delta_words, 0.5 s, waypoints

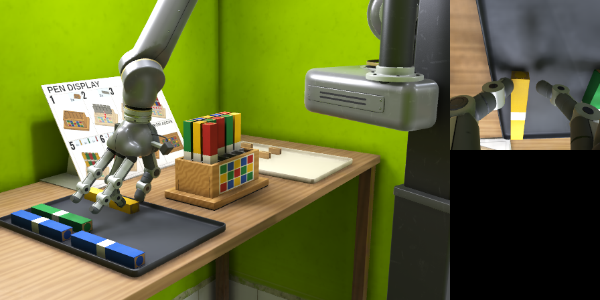R -213 386 1145, -14 99 5, -62 -5 -78, 31, tips 0 -28 176, 30 122 159, 0 26 178, -30 125 157. Base. Camera 433, 0 24 97, 100 0 0

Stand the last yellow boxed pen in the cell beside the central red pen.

R right 4 down 13 away 5 tipaway 0 close 1t500501500i500503497m500500500r500500500 B500500500
